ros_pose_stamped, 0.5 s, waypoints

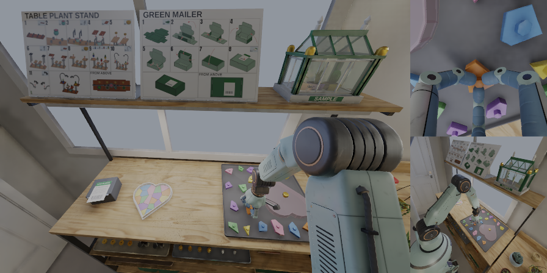R 424 3 19, 0 0 -100, -47 88 0, 11, tips 0 -12 133, 12 7 133, -12 7 133. Base. Camera 56 215 722, 81 5 -58, 6 -100 0
pose: {position: {x: 0.4236, y: 0.0033, z: 0.0185}, orientation: {x: 0.242, y: -0.970, z: 0.000, w: 0.002}}
gripper: {position: 0.0110}
thumb: {thumb_x: 0.0000, thumb_y: -0.0124, thumb_z: 0.1328}
index: {index_x: 0.0121, index_y: 0.0071, index_z: 0.1328}
middle: {middle_x: -0.0122, middle_y: 0.0071, middle_z: 0.1327}
base: {forward: 0.0000, left: 0.0000, turn_left: 0.000}

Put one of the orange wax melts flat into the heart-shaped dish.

pose: {position: {x: 0.4238, y: 0.0034, z: 0.0249}, orientation: {x: 0.238, y: -0.971, z: 0.001, w: 0.002}}
gripper: {position: 0.0000}
thumb: {thumb_x: 0.0000, thumb_y: -0.0073, thumb_z: 0.1286}
index: {index_x: 0.0025, index_y: 0.0014, index_z: 0.1261}
middle: {middle_x: -0.0026, middle_y: 0.0015, middle_z: 0.1260}
